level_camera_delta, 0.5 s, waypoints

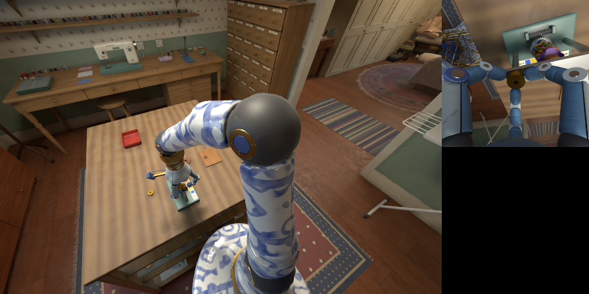R -150 585 345, 0 100 1, 24 -1 97, 31, tips 0 -23 133, 20 12 133, -20 12 132. Base. Camera 720, 0 72 70, 100 0 0

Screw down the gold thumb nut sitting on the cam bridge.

R500500500500364499501t500499500i499499500m500500500 B500500500
